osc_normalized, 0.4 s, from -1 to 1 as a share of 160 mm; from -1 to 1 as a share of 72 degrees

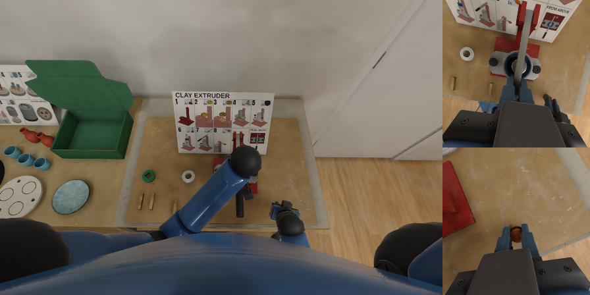R 304 -238 61, 48 -13 -87, -27 -96 0, 21. L 393 -57 267, 36 0 -93, 0 -100 0, 12. Base. Camera 95 1 940, 48 0 -88, 1 -100 0

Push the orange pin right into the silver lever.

[-0.001, -0.002, 0.036, 0.000, 0.000, 0.006, 1.00, 0.000, 0.000, 0.000, 0.000, 0.000, 0.000, 1.00, 0.000, 0.000, 0.000]
